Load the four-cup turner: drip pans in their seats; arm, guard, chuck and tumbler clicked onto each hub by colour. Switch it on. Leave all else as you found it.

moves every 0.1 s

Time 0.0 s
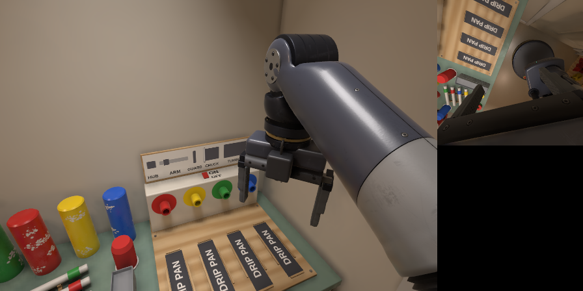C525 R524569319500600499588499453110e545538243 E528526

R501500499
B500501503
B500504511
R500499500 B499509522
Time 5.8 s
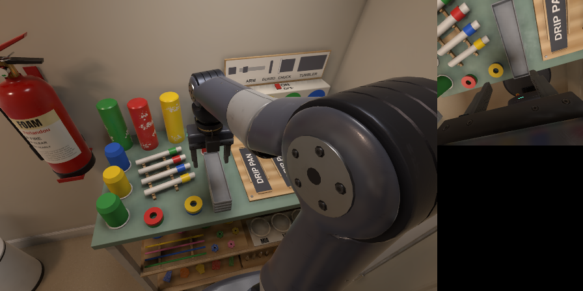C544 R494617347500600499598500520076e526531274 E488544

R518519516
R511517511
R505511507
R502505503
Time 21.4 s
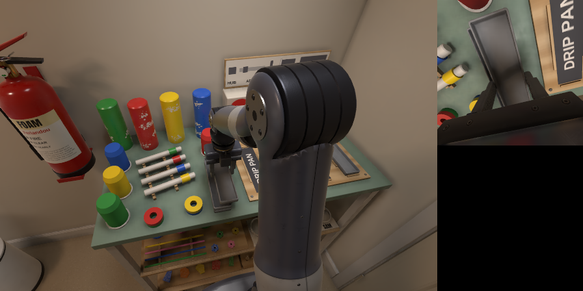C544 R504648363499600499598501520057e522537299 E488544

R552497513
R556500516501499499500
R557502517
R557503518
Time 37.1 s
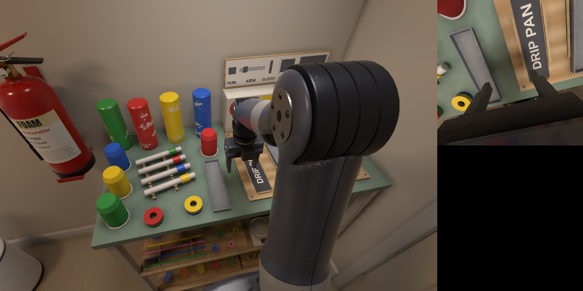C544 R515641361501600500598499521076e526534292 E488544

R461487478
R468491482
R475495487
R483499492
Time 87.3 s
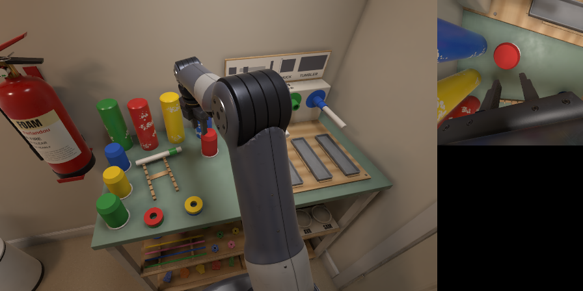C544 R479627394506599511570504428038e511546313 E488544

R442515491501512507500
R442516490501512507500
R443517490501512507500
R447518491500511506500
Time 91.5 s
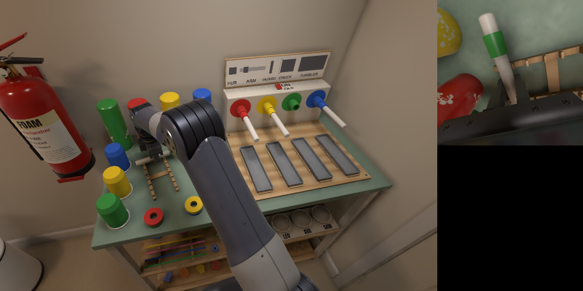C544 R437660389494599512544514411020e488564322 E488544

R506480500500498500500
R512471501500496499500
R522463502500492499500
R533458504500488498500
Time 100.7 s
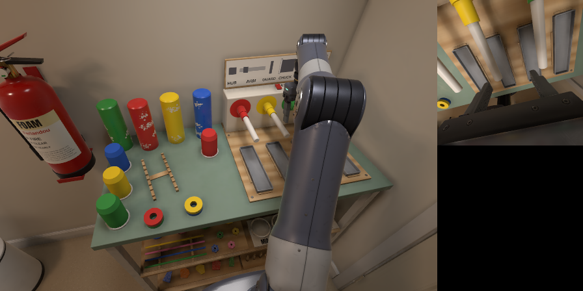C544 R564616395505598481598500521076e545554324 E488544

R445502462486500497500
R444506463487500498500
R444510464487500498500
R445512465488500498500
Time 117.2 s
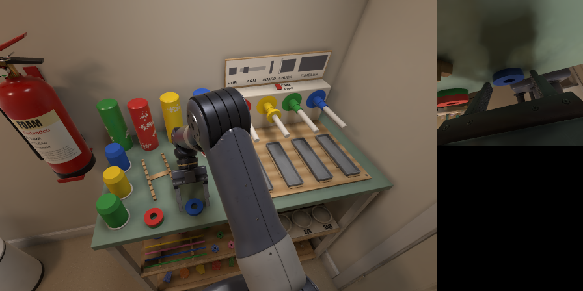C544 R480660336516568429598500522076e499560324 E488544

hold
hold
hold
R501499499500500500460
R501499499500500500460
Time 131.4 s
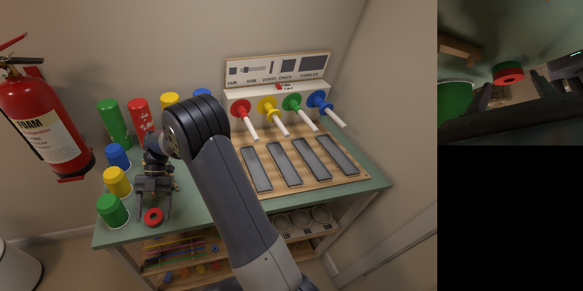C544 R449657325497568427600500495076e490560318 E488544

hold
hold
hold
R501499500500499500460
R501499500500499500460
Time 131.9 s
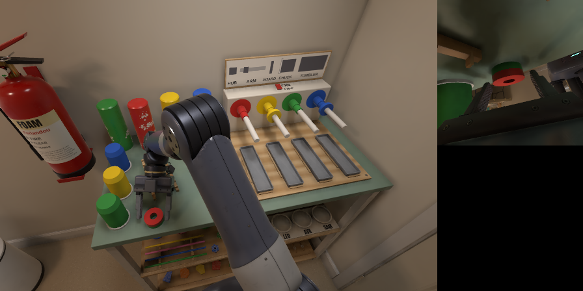C544 R449657325497568427600500495076e490560318 E488544

R501500499500500500460
R501500499500500500460
R501499500500500500460
R501499500500500500490
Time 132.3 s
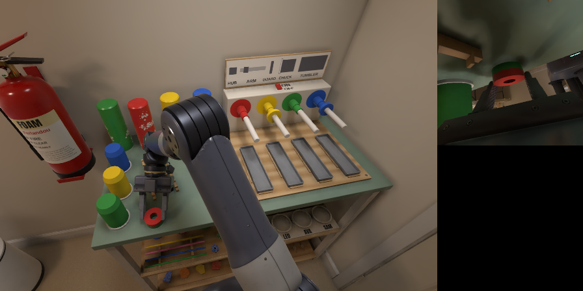C544 R449657325497568426600500496055e490560319 E488544

R502496500501500500490
R503491500501500501490
R509486503504500502500
R520483509509501502500
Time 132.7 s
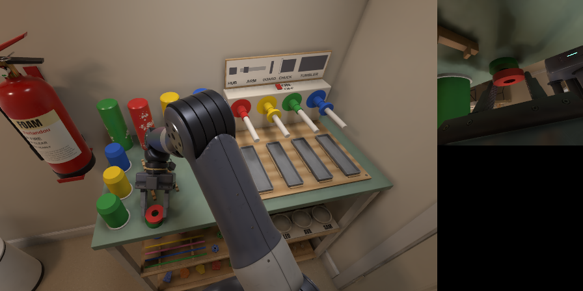C544 R452653326496571430600501496054e492557317 E488544

R532483515515501504500
R544487521520500505500
R551490525523500505500
R554492527525500506500
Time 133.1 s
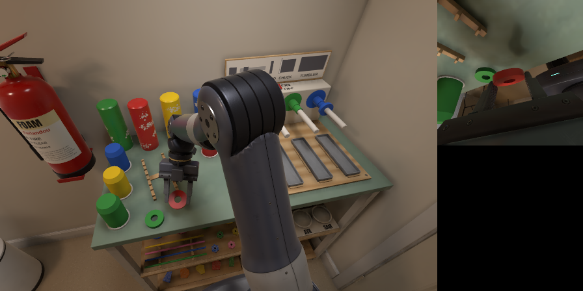C544 R468648335490586450599509496054e506544307 E488544

R553493528526500506500
R553493528526500505500
R552491528526500505500
R552490529526500505500
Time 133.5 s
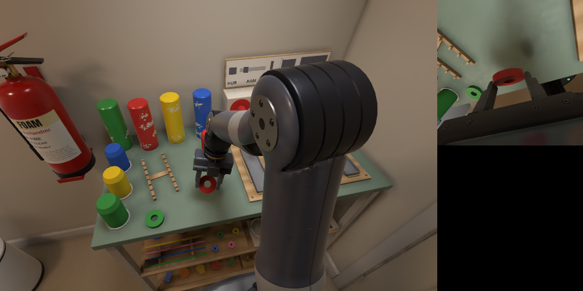C544 R490645347481597485598519501054e522535293 E488544

R550489528525500505500
R548487528525500504500
R544487526524501504500
R540487524522501504500
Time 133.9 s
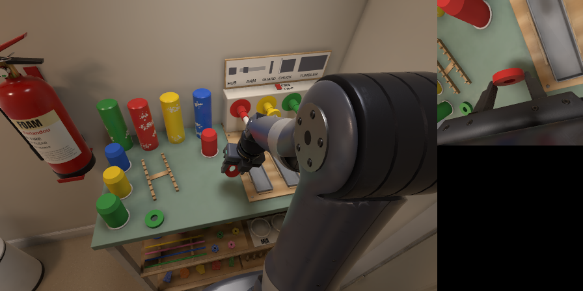C544 R512640360473593524596526510054e529532281 E488544

R535488522520500503500
R531488520518500502500
R527489519516501503500
R525489518514501503500
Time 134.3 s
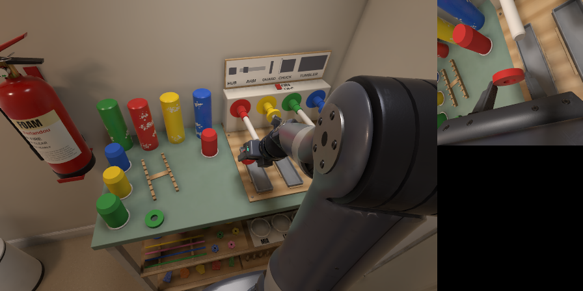C544 R525635369469582548595527516054e532531277 E488544

R522490517513500502500
R518491515512500501500
R514493514509500501500
R509495513507500501500
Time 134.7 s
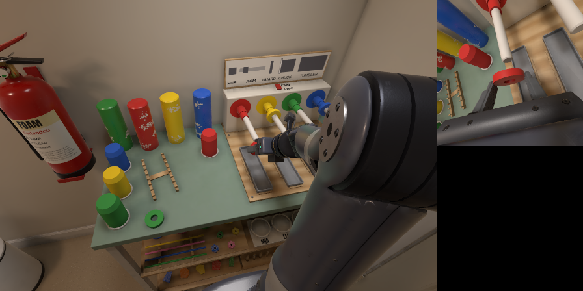C544 R531631375467574559594526520054e534531279 E488544

R505496511505500501500
R502498508
R501499504501500500500
hold
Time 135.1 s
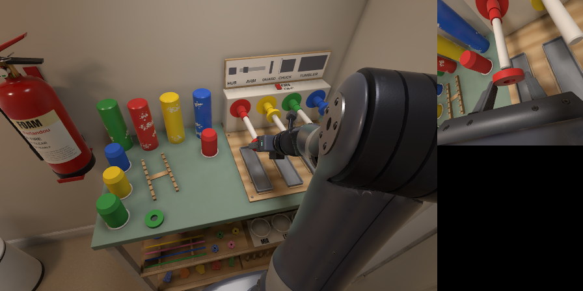C544 R533631378467571562594526521054e535532282 E488544

R500500500
R500500500
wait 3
R499500500
hold
hold
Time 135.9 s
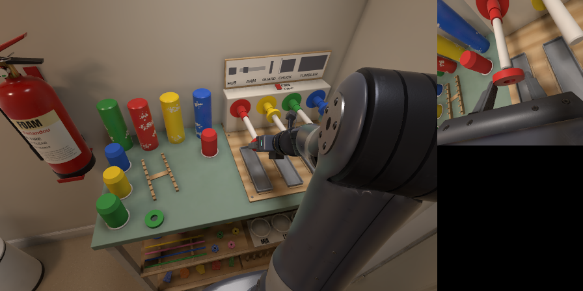C544 R532631378467571562594526521054e535532282 E488544

hold
R500499501
R500499502499499500500
R499500504
R499500505
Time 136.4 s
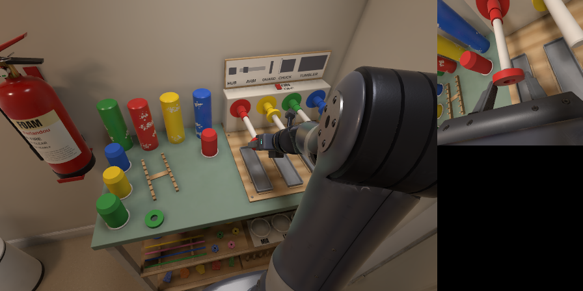C544 R532631379466571561594526522054e535532283 E488544

R499499505
R499499505
R498500507
R498500510
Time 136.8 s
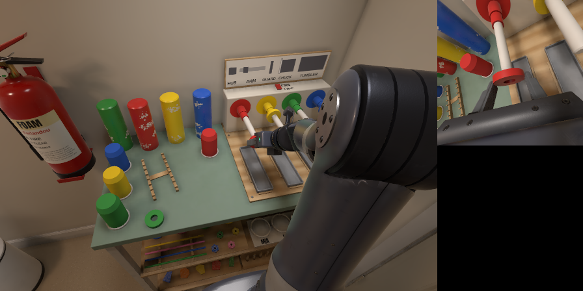C544 R531631383466571561594526522054e536532285 E488544

R497500512
R497499514
R496499520
R495499526
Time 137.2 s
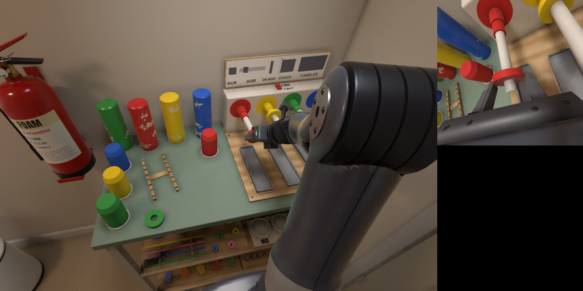C544 R530631390466571561594526522054e536534290 E488544

R493500531
R493499533
R493499533
R493499531
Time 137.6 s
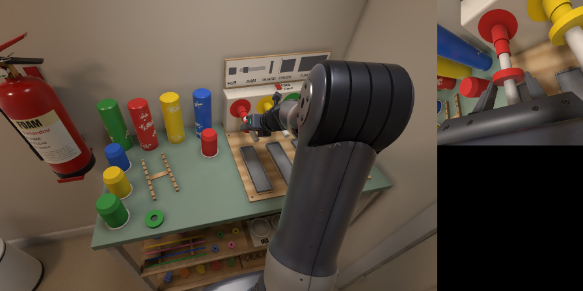C544 R527631405466572561594526522054e536537300 E488544

R494499527
R496499521
R497499515
R497499511
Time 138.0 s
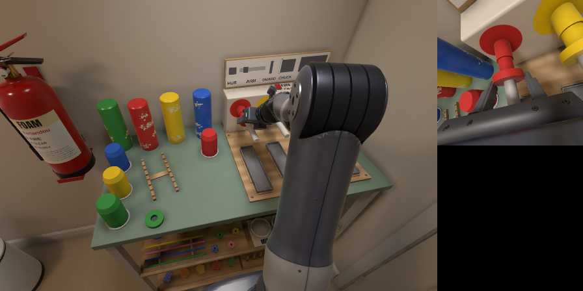C544 R525631413466572561594526522054e536541307 E488544

R498498508
R498498510
hold
hold
hold
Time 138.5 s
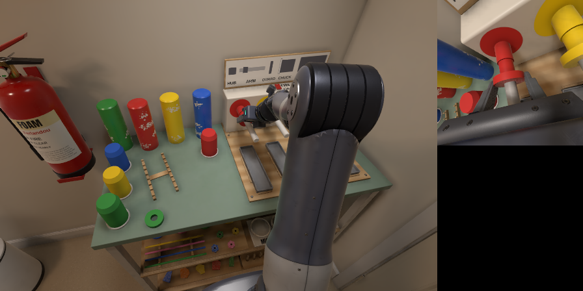C544 R524631414466572561594526522053e536542309 E488544

R499500503
R500500500
R500500498
R500499497
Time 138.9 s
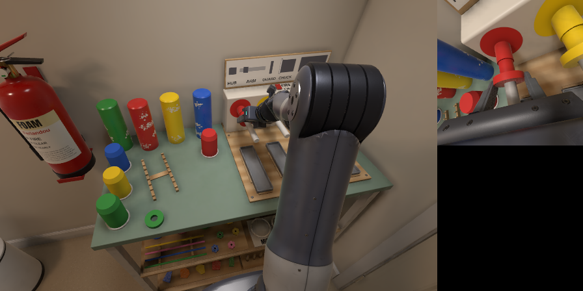C544 R525631413466572561594526522053e536541308 E488544

hold
hold
R500499499
hold
hold
hold
R500499499
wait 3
R500499499500500500523
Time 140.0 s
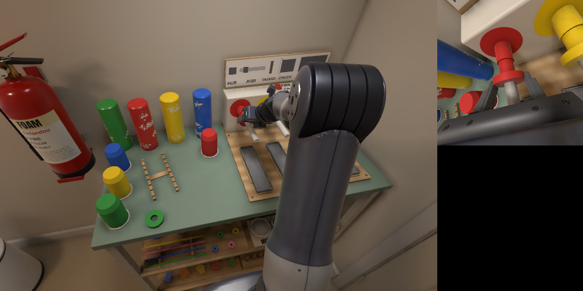C544 R525631414466572561594526522053e536541308 E488544

hold
hold
hold
hold
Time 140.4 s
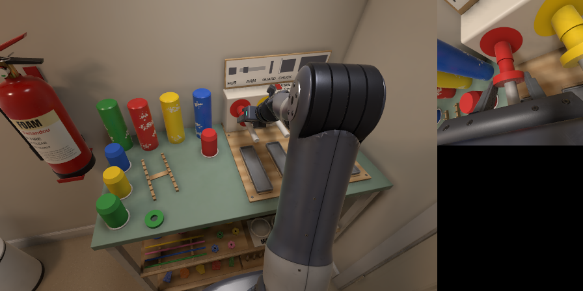C544 R525631414466572561594526522056e536541308 E488544

hold
hold
hold
R501498498
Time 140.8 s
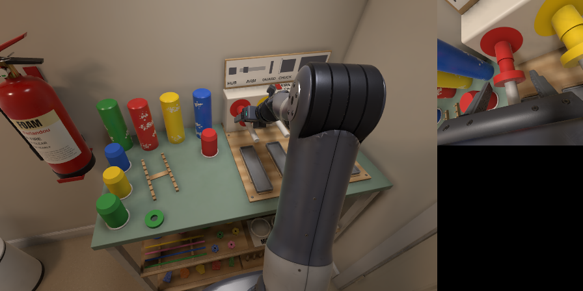C544 R525631413466572561594526522076e536541308 E488544

R503494495
R504489490
R505482486497499499500
R503477482493499497500
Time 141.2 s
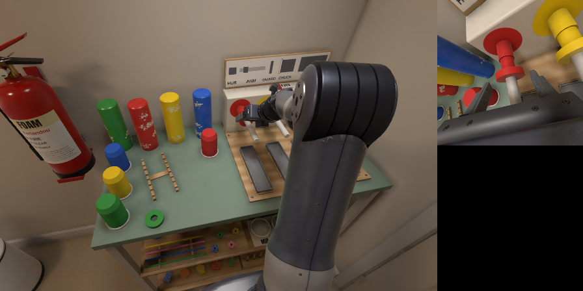C544 R526626410466573559594526522076e536539303 E488544

R498475476488498495500
R490477469483498493500
R480484464479498491500
R471491460477497490500
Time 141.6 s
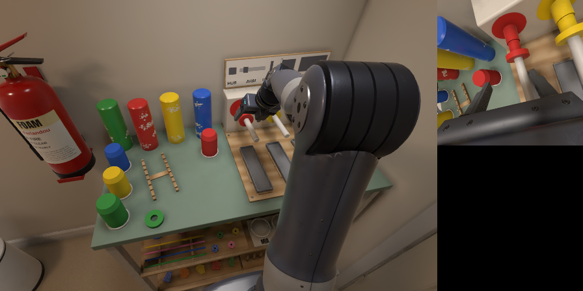C544 R522617398473588540596521519076e532535295 E488544

R463499458476497490500
R457505457475497491500
R453511457476497491500
R452514458477497492500
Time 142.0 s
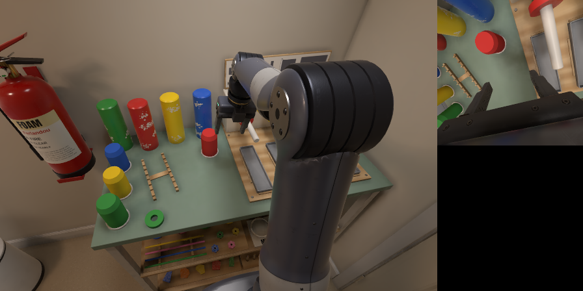C544 R505618380486599506598513517076e526536296 E488544

R450517459478497493500
R450519460478497493500
R450520460479497493500
R451521461479498494500
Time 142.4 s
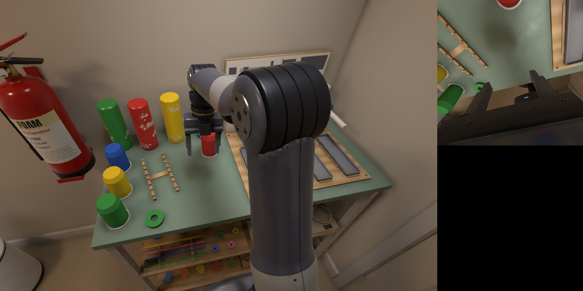C544 R484626363498597475598507518076e515540303 E488544

R451522461479498494500
R452523462480498494500
R453524463480498495500
R456524464481498495500
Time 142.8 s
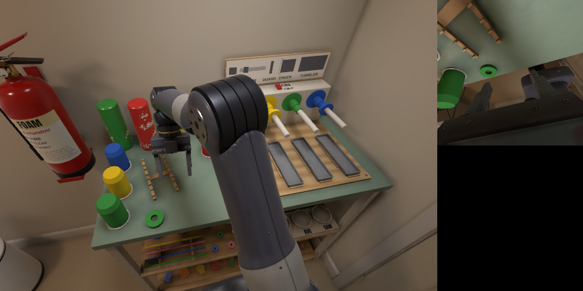C544 R464636346508585448598502519076e500550312 E488544

R463522468483498495500
R470519473486499496500
R478515480489499498500
R485512485492499499500
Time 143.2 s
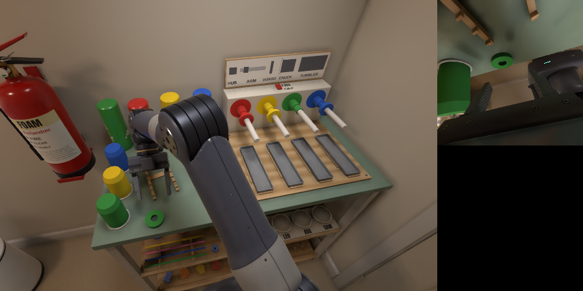C544 R450644335515571432598500522076e488561318 E488544

R493508490
R498504495498501500500
hold
hold
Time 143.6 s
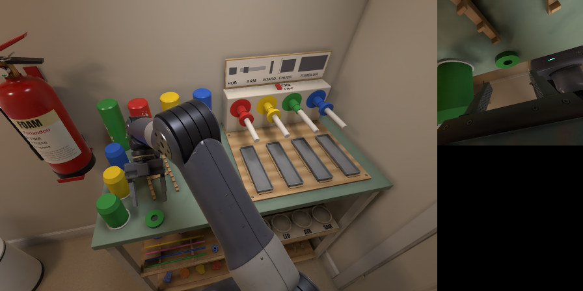C544 R448647332516568428598500521076e486563319 E488544

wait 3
R502500499
hold
R502499500
hold
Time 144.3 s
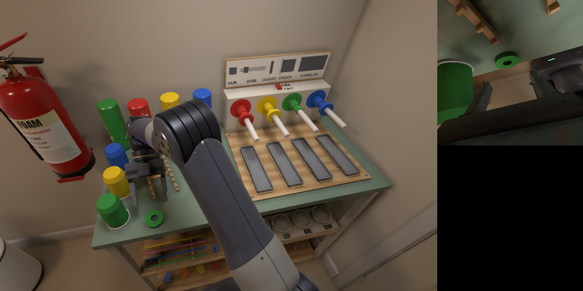C544 R448647332516568428598500521076e486563319 E488544

hold
hold
R501502498
R502506496
R502511493
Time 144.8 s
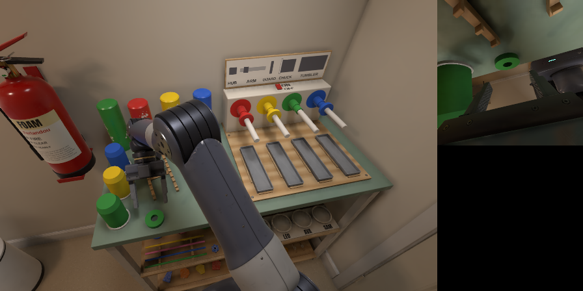C544 R448649331516568428598500521076e486563319 E488544

R503515490
R503519489
R504520489
R503517490
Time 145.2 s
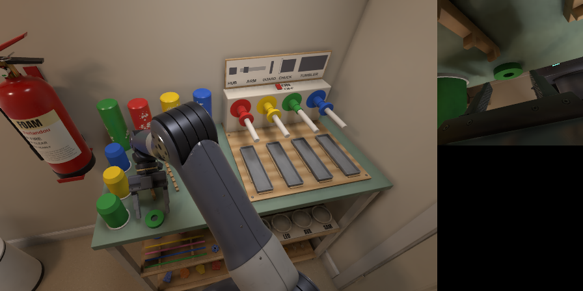C544 R449656328516568428598500521076e484564319 E488544

R503512492
R502507495
R501503497
hold
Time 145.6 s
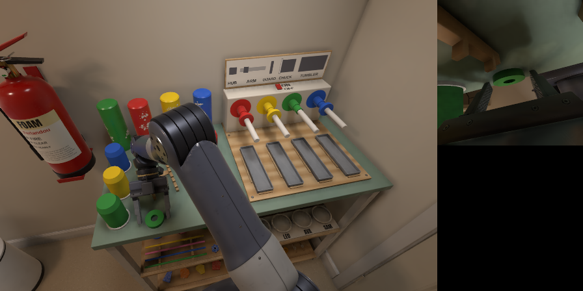C544 R450660325516568428598500521076e484565319 E488544

hold
hold
R501499500500499500460
R501499500500499500460
R501499500500500500460
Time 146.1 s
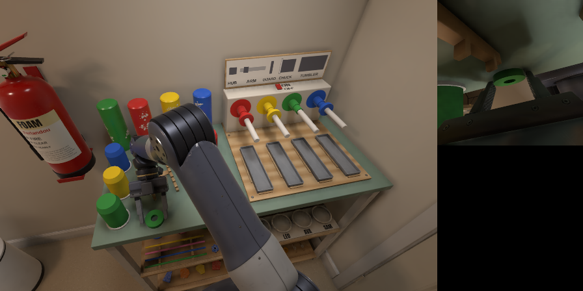C544 R450660325516568428598500522058e483565319 E488544

R501499500501500500460
R501499499501500500490
R501499499500500500490
R502497500500500501490
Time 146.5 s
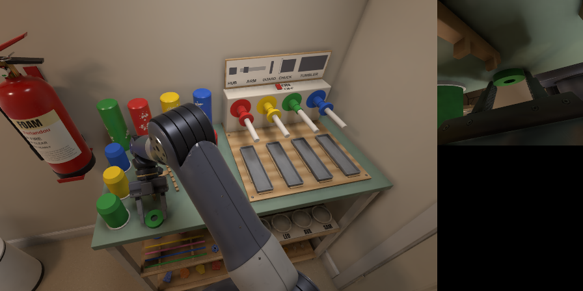C544 R450660325516568429598500522057e483565319 E488544

R504491501
R512485503503500501500
R523482508507500501500
R536482514511500502500
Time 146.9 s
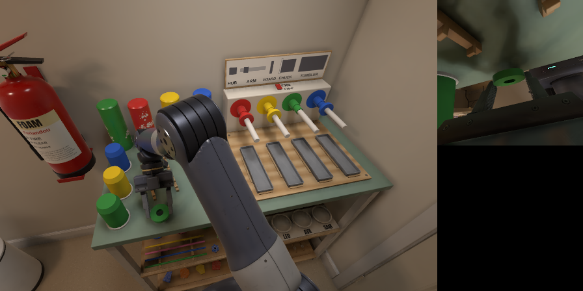C544 R456654328515573434598500522057e488559316 E488544

R549484519514500503500
R557487523517500504500
R560490525518500504500
R561491525518500503500
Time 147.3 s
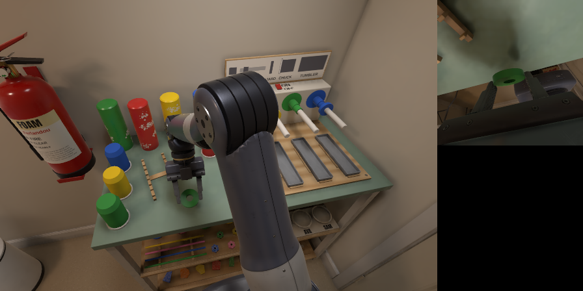C544 R480649338509588453598501521057e505546309 E488544

R561492525519500503500
R560492525519499503500
R561492526519499503500
R561491526519500503500
